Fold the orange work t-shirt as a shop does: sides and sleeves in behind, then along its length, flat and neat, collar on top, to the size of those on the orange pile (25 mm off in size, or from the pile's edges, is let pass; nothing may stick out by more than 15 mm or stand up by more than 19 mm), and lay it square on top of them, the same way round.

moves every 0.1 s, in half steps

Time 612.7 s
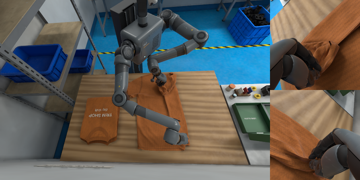C561 R553727279489599500599511499000t518544621i524558625m506555624r487550621e463667328 L530719382476597501403476502000t516455620i524444624m506446624r487450621e593645423

R497510500 L494524503500498500500
L497514503499498501500
L499504501
hold
R500500500
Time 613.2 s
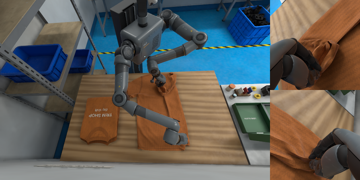C561 R553728278489599500599511499000t518544621i524558625m506555624r487550621e463667328 L529722382475597500403475501000t516455620i524444624m506446624r487450621e593647423

hold
L501498501
R500496500 L508490500501500499500e504486502
R503492500499500499500 L516482499501502499500
R503490500 L520476501501504499500
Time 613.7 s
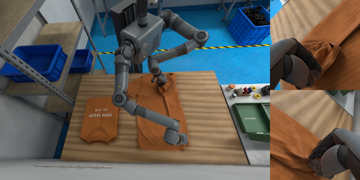C561 R553727278490599500599510499000t518544621i524558625m506555624r487550621e463667328 L532719382476597501403476502000t516455620i524444624m506446624r487450621e594645423

R503490500 L524472502500504497500
R506488500 L528470501500504497500
R506488500500502497500 L530468500500504497500
R506488500 L533468500500504497500
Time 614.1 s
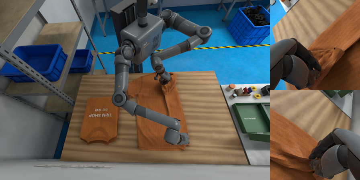C561 R554725278491600500600509498000t518544621i524558625m506555624r487550621e463667328 L537713382478597501403478505000t516455620i524444624m506446624r487450621e598640427

R506488500 L534466501500504497500
R507488502500502500500 L535466500500506497500
R507488502 L535468500502506496500
R507488499 L535470500500506494500
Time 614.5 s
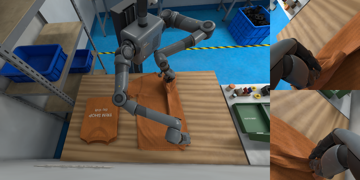C561 R555722279491600500600509497000t518544621i524558625m506555624r487550621e463666328 L545706383480598502402480509000t516455620i524444624m506446624r487450621e602635433

R507488499 L534472501500506497500
R507490502500502500500 L531474501500504497500
R508492500 L530478500500504497500
R507494499 L524482500499504499500
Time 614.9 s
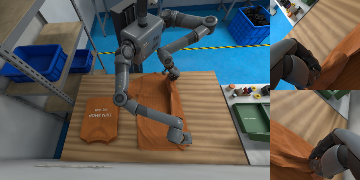C561 R557720278491600500600509496000t518544621i524558625m506555624r487550621e464665328 L553700383483598503402482513000t516455620i524444624m506446624r487450621e606631438

R506494500 L521484500499504499500
hold
L503496500
hold
L500500500
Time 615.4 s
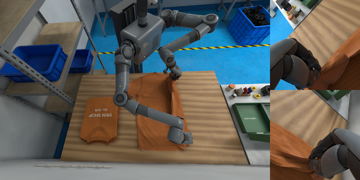C561 R558719278491600500600509496000t518544621i524558625m506555624r487550621e465665328 L555698383483599503403483515000t516455620i524444624m506446624r487450621e607630441

hold
hold
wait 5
R506494500500502500500 L511498500500502500500
R510490499 L524494500500504500500
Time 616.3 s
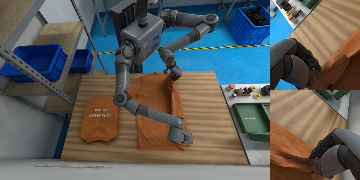C561 R558719278491600500600509496000t518544621i524558625m506555624r487550621e465665327 L556698383483599503403483515000t516455620i524444624m506446624r487450621e607630442

R514486501500502500500 L534494501499506499500
R518484502500504497500 L537494502499506499500e511486530
R520484501500504497500 L538496500500506497500
R521486500499504499500 L543496499500508497500
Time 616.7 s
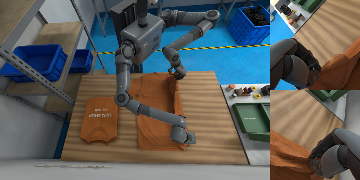C561 R561716278492600500599508493000t518544621i524558625m506555624r487550621e468665327 L563697383484599503403484519000t516455620i524444624m506446624r487450621e610628448

R523488501499504499500 L547498498500508497500
R525490501500504500500 L550500501499508499500
R525494501500504500500 L550502501499510499500
R525496501500506497500 L548504499499510496500
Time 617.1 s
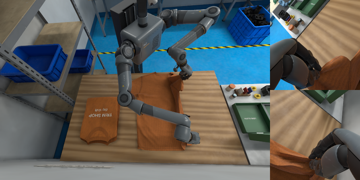C561 R567714279493600501599507490000t518544621i524558625m506555624r487550621e472664327 L574697383486599504405486526000t516455620i524444624m506446624r487450621e613627457

R524500500500506497500 L547506498499508496500
R526500498499506499500 L547510498499508496500
R526500498499506499500 L545514499499508499500
R524500500499504499500 L543514499499508499500
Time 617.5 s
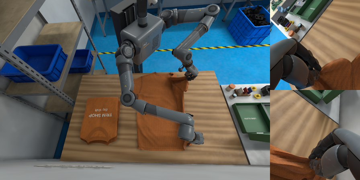C561 R573714278494600501599506485000t518544621i524558625m506555624r487550621e477665328 L585699382489599504406488533000t516455620i524444624m506446624r487450621e615628464

R523498501499504499500 L538514497497506497500
R520498501500506500500 L534516499499506496500e502500514
R516500499500504500500 L531516499500506497500
R513500499499504499500 L526512498499504499500
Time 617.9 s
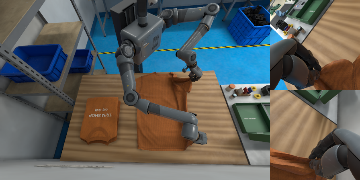C561 R577714278495600501598506482000t518544621i524558625m506555624r487550621e481664328 L593702382492600504408491537000t516455620i524444624m506445624r487450621e615629467

R508500500 L513508499
hold
hold
hold
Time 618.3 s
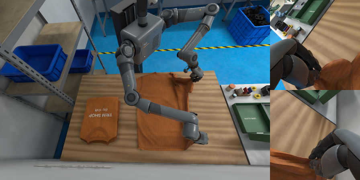C561 R578714278495600500598505481000t518544621i524558625m506555624r487550621e481664328 L595703382492600503408491538000t516455620i524444624m506445624r487450621e616629468

L500498500500502500500
hold
hold
Lm500511494
hold
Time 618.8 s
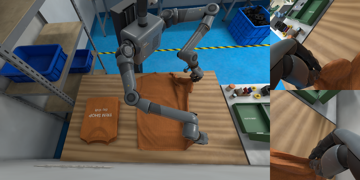C561 R578714278495600500598505481000t518544621i524558625m506555624r487550621e481664328 L595703382492600504408491539000t516455620i524444624m506445624r487450621e616629468

hold
hold
R507502502 L508506500
R514506501501502499500 L518510499499504499500
R520508501501504499500 L526514498499506499500
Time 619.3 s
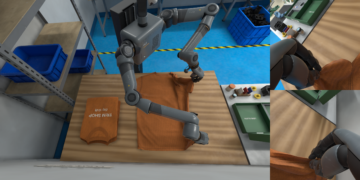C561 R580714278496600501598505480000t518544621i524558625m506555624r487550621e483665329 L597704382492600503409492540000t516455620i524444624m506445624r487450621e616630469

R521510502500506500500 L528516498499506499500
R521510502 L530520497499506499500
R523512501499504499500 L530522497499508499500
R524514500500506497500 L533524497497508497500
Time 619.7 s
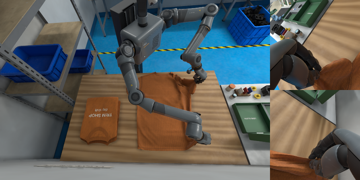C561 R585717278496600501597504477000t518544621i524558625m506555624r487550621e488665330 L603709381494600503411493544000t516455620i524444624m506445624r487450621e616632472

R523516501500506497500 L536524497497508497500
R523518501499506499500 L534526499499508499500
R523518501499506501500 L533528497499506499500
R521518500 L531528499499506499500
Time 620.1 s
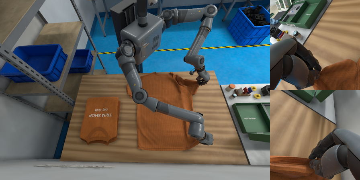C561 R590721278496600501596504472000t518544621i524558625m506555624r487550621e494666332 L611714380496600502413495549000t516455620i524444624m506445624r487450621e616635474

R520518501500504500500 L528528498499506499500e501504504
R517520501 L527526497499506499500
R513518499499504499500 L524524497499504499500
R513516499499504499500 L521522500499504499500
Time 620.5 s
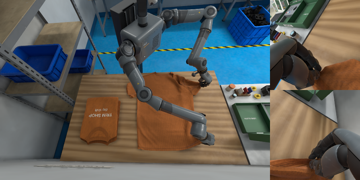C561 R594725278497600501595504470000t518544621i524558625m506555624r487550621e500666335 L617720380497600502415496553000t516455620i524444624m506445624r487450621e617637474

R510514499500504500500 L517518501
R506508500 L508512500
hold
hold
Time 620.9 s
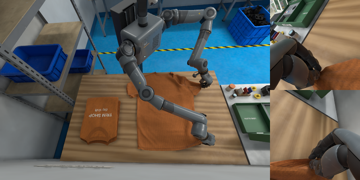C561 R595727278497600501595504468000t517544621i524558625m506555624r487550621e502666337 L620723380497600502416496554000t516455620i524444624m506445624r487450621e617638475

hold
L501498501
hold
L500500500500502500500
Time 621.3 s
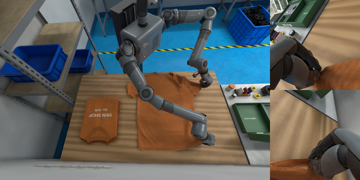C561 R595727278497600501595504468000t517544621i524558625m506555624r487550621e502667337 L620723380497600502416497554000t516455620i524444624m506445624r487450621e617638475

hold
hold
R500504500 L501510499499500496500
R500510500499500499500 L504520496497502494500
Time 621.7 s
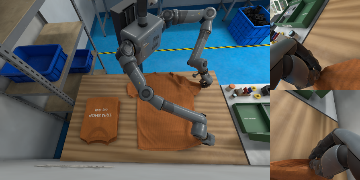C561 R595727278497600501595504468000t517544621i524558625m506555624r487550621e502667337 L620724380498600501416498555000t516455620i524444624m506445624r487450621e617639474

R503514500 L504526496495504494500
R500514500499500499500 L506526497495502494500
R500514500 L504526496495502494500
R500514500 L504524496495504494500t507470483i498524489m500511495
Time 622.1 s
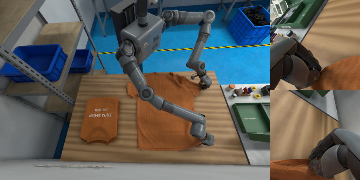C561 R595730278498600500595502468000t517544621i524558625m506555624r487550621e503668337 L621730379503600498417503556000t516455620i524444624m506445624r487450621e617643474

L504514496t505479489i499517492m500507496r500497500
L507504496t502496499i500506497m500501499r499494500
L510500493t501515503i501493500m500492500r499487500
L512500492t501521504i501488500m500488501r499485500
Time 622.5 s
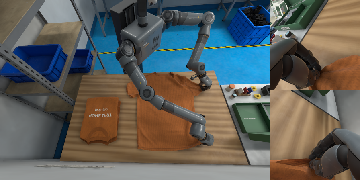C561 R595731278498600500595502468000t517544621i524558625m506555624r487550621e503668338 L623731378504600497418505557000t516454620i524443624m506443624r487446621e616645473

R499500499 L512498489t501523503i501488500m500488500
L515498489t500510501i501493500m500494500e501494486
Re496496496 L516500488t500502500i500499500m500499500
L515500489t500498500
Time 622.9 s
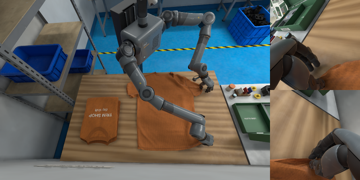C561 R595732278498600500595502468000t517544621i524558625m506555624r487550621e503668337 L626732375504600497418505557027t517476624i525432624m506432624r486433621e616644471

L517498489
L514498492
L509484498500502500500
L500470506500506500500t500499500
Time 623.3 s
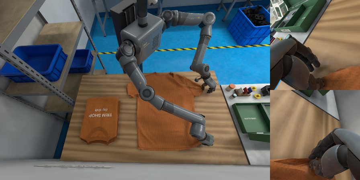C561 R595732278498600500595502468000t517544621i524558625m506555624r487550621e503668337 L629730374504600497418505558025t517474624i525433624m506432624r486433621e616643471

L495460513501508501500
L494458517501510501500
L492466518501512501500
L488478519501512501500m500501500
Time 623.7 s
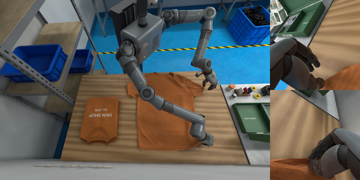C561 R595731278498600500595502468000t517544621i524558625m506555624r487550621e503667337 L628722377503600497422504563024t517474624i525433624m506432624r486433621e617638477

L482488522501514501500
L475496526501516501500t500499500i500501500m500501500r500501500
L466500531501516501500
L457500534501518501500t500498500i500502500m500501500r500502500e496490531
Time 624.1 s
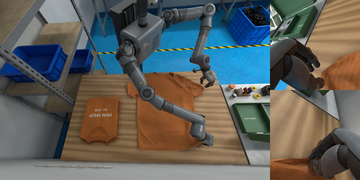C561 R595731278498600500595502468000t517544621i524558625m506555624r487550621e503667337 L622720383502600498431503572023t517473624i525433624m506434624r486433621e616636483

L450500535501518501500t500496499i500501500e496486531
L445500534501518501500t499498500i500501500m500502500r500502500
L440500536501520501500t500496499i500501500m500501500
L440500536501520501500t500492498i500504499m500502499
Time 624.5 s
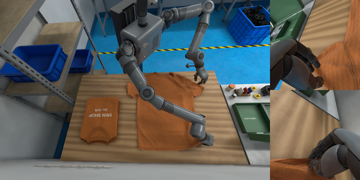C561 R595731278498600500595502468000t517544621i524558625m506555624r487550621e503667337 L610720390501600499442502582018t517470623i525435624m506435624r486435621e615634490

L442498531501518501500t500499500i500501500m500501500r500501500
L446498527501518501500t500496499i500502499m500502499
R500500500 L450500522501518501500t500504502i500500501m500501501
L457500518501516501500t500499500i500501500m500501500
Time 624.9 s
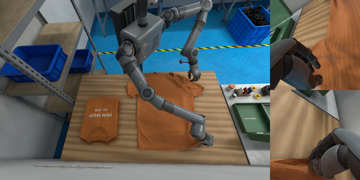C561 R595731278498600500595502468000t517544621i524558625m506555624r487550621e503667337 L598720396501600499454501589012t517466623i525437624m506437624r486436621e614634496

L463506513501514501500t501493498i500504499m500502499e500496503
L468512510503512503500t500502500i500500501m500500501
L474522505504510502500i500499501m500499501
L479536503504510502500
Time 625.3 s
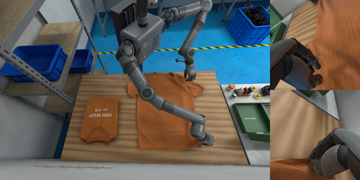C561 R595731278498600500595502468000t517544621i524558625m506555624r487550621e503667337 L592722398500600501462499592011t517465623i525438625m506437625r486436621e614635495

L484538504503508503500
L486534502501506501500
L493520501
L497506500500502500500
